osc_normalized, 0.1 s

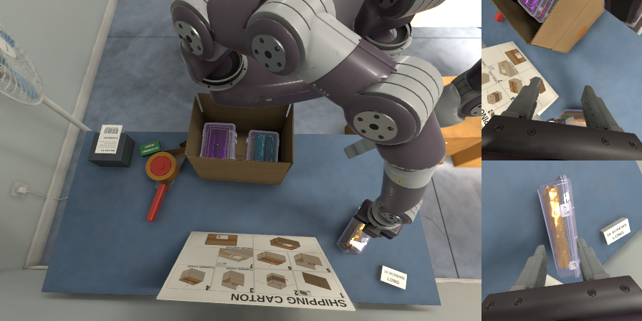R 462 140 127, 16 13 -98, 76 61 21, 47. L 278 107 305, -4 -50 -86, -25 84 -48, 65. Base. Camera 428 -214 825, -34 6 -94, 23 97 -2

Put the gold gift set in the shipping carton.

[0.003, 0.004, 0.000, 0.005, -0.004, 0.000, -0.76, -0.003, 0.000, 0.001, 0.000, 0.000, 0.000, -0.39, 0.000, 0.000, 0.000]
